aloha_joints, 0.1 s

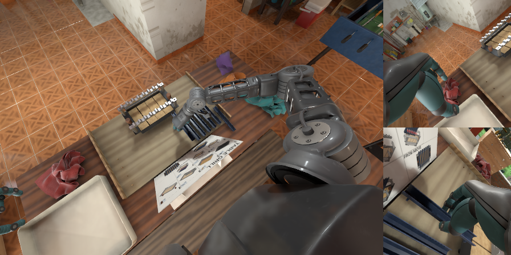R joints 30 65 -58 112 74 -47 -44, 423 -239 956, 12 -14 -98, 21 97 -11, 18, tips 16 31 124, 24 64 125, 6 63 125, -10 40 60. L joints 33 52 -11 122 62 -93 15, 501 286 1255, 0 0 -100, -93 37 0, 40, tips 15 -9 124, 15 -84 125, 7 -43 74, -10 -40 66. Torso joints 601. Base. Head -50 68. Camera 196 -44 1659, 24 -29 -93, -77 -64 0
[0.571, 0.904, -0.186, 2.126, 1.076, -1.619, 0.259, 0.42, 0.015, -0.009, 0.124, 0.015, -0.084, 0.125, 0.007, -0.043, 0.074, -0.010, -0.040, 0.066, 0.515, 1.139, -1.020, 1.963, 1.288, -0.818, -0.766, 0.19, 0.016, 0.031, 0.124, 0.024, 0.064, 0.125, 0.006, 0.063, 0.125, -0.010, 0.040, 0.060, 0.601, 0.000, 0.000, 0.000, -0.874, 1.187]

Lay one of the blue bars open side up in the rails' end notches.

[0.572, 0.904, -0.187, 2.125, 1.076, -1.619, 0.259, 0.42, 0.015, -0.009, 0.124, 0.014, -0.084, 0.125, 0.006, -0.044, 0.074, -0.010, -0.041, 0.065, 0.559, 1.183, -0.978, 2.036, 1.336, -0.888, -0.728, 0.04, 0.017, 0.050, 0.118, 0.022, 0.053, 0.122, 0.005, 0.053, 0.121, -0.010, 0.041, 0.057, 0.601, 0.000, 0.000, 0.000, -0.873, 1.187]
